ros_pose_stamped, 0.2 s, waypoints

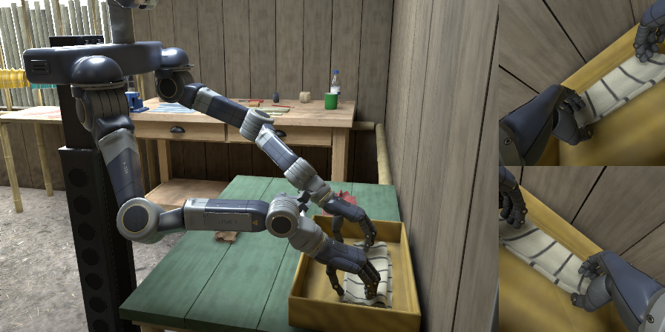R 686 -262 31, 20 9 -98, 97 8 21, 42, tips 15 18 124, 21 76 126, 4 75 125, -13 76 122, -28 78 109. L 683 -68 32, 20 -9 -97, -97 10 -21, 42, tips 15 -18 124, 21 -75 125, 4 -76 125, -13 -76 121, -28 -78 109. Base. Camera 681 -1103 580, -25 92 -30, 97 25 -2
right_pose: {position: {x: 0.6855, y: -0.2619, z: 0.0315}, orientation: {x: 0.670, y: 0.734, z: 0.101, w: 0.045}}
right_gripper: {position: 0.0423}
right_thumb: {thumb_x: 0.0151, thumb_y: 0.0182, thumb_z: 0.1240}
right_index: {index_x: 0.0208, index_y: 0.0756, index_z: 0.1256}
right_middle: {middle_x: 0.0043, middle_y: 0.0753, middle_z: 0.1251}
right_ring: {ring_x: -0.0127, ring_y: 0.0760, ring_z: 0.1217}
right_little: {little_x: -0.0275, little_y: 0.0779, little_z: 0.1089}
left_pose: {position: {x: 0.6826, y: -0.0683, z: 0.0324}, orientation: {x: -0.664, y: 0.739, z: -0.103, w: 0.046}}
left_gripper: {position: 0.0421}
left_thumb: {thumb_x: 0.0152, thumb_y: -0.0184, thumb_z: 0.1245}
left_index: {index_x: 0.0211, index_y: -0.0752, index_z: 0.1255}
left_middle: {middle_x: 0.0042, middle_y: -0.0757, middle_z: 0.1250}
left_ring: {ring_x: -0.0128, ring_y: -0.0757, ring_z: 0.1213}
left_little: {little_x: -0.0276, little_y: -0.0780, little_z: 0.1090}
base: {forward: 0.0000, left: 0.0000, turn_left: 0.000}

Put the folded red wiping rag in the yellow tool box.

right_pose: {position: {x: 0.6838, y: -0.2614, z: 0.0313}, orientation: {x: 0.670, y: 0.734, z: 0.101, w: 0.045}}
right_gripper: {position: 0.0421}
right_thumb: {thumb_x: 0.0148, thumb_y: 0.0176, thumb_z: 0.1242}
right_index: {index_x: 0.0208, index_y: 0.0755, index_z: 0.1256}
right_middle: {middle_x: 0.0043, middle_y: 0.0754, middle_z: 0.1250}
right_ring: {ring_x: -0.0125, ring_y: 0.0763, ring_z: 0.1213}
right_little: {little_x: -0.0274, little_y: 0.0780, little_z: 0.1088}
left_pose: {position: {x: 0.6810, y: -0.0684, z: 0.0325}, orientation: {x: -0.664, y: 0.739, z: -0.103, w: 0.046}}
left_gripper: {position: 0.0420}
left_thumb: {thumb_x: 0.0151, thumb_y: -0.0185, thumb_z: 0.1245}
left_index: {index_x: 0.0206, index_y: -0.0749, index_z: 0.1257}
left_middle: {middle_x: 0.0043, middle_y: -0.0757, middle_z: 0.1250}
left_ring: {ring_x: -0.0128, ring_y: -0.0757, ring_z: 0.1212}
left_little: {little_x: -0.0279, little_y: -0.0779, little_z: 0.1092}
